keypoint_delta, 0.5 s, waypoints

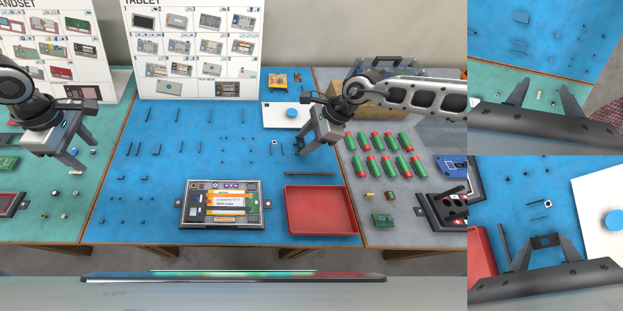R 201 486 346, -32 95 0, 4 1 100, 53. L -347 407 258, 0 100 0, -1 0 -100, 60. Base. Head 0 58. Camera 518, 0 85 53, 100 0 0

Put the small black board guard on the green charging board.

R422469432532510504530508495 L500500500 E500499
